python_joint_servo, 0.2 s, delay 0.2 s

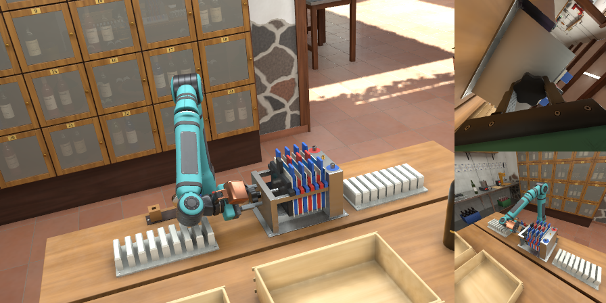R joints 2 -3 121 75 104 -80, 515 190 997, -29 95 -11, -74 -15 65, 50. Base. Camera 1771 101 1829, -89 1 -46, 7 99 -12
arm.servo_j([0.043, -0.060, 2.108, 1.310, 1.818, -1.391])
arm.gripper.move(0.050)
base.move(0.000, 0.000, 0.000)

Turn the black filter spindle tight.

arm.servo_j([0.038, -0.031, 2.115, 1.353, 1.890, -0.726])
arm.gripper.move(0.040)
